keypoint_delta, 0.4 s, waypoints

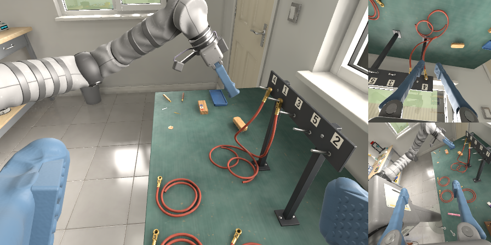R 15 80 49, -23 53 82, 95 29 9, 124. L 138 288 567, 53 84 6, -9 -1 100, 30. Camera 1373, -1 59 81, 100 1 0

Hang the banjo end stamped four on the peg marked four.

R500500500500500500500500500 L495499500499500500499500500
